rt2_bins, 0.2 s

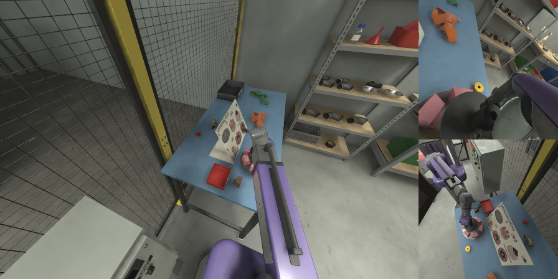R 671 118 175, 0 0 -100, 83 -56 0, 27, tips 15 23 122, 24 65 123, 6 66 123, -8 28 64, -17 31 56. Base. Camera 32 203 837, 64 26 -72, 38 -92 0

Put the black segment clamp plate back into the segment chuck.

0 129 128 126 128 128 128 221 128 128 128 128 128 128 128 128 128 128 128 128 128 128 128 128 128 128
